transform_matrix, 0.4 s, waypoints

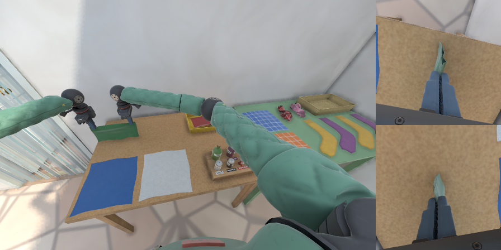R 819 219 154, 0 -1 -100, -100 0 0, 2. L 821 441 153, 0 0 -100, 100 -1 0, 2. Base. Head -12 42. Camera 148 -10 694, 72 -16 -68, -21 -98 1
right matrix: -0.003 -1.000 0.001 0.819 -1.000 0.003 -0.008 0.219 0.008 -0.001 -1.000 0.154; gripper: 0.002
left matrix: 0.010 1.000 0.000 0.821 1.000 -0.010 -0.001 0.441 -0.001 0.000 -1.000 0.153; gripper: 0.002
base: 0.000 0.000 0.000
head: -0.210 0.734

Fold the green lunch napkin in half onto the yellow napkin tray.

right matrix: -0.011 -0.999 0.051 0.832 -1.000 0.010 -0.005 0.153 0.005 -0.051 -0.999 0.187; gripper: 0.000
left matrix: 0.009 0.999 0.052 0.833 1.000 -0.009 0.000 0.375 0.001 0.052 -0.999 0.187; gripper: 0.000
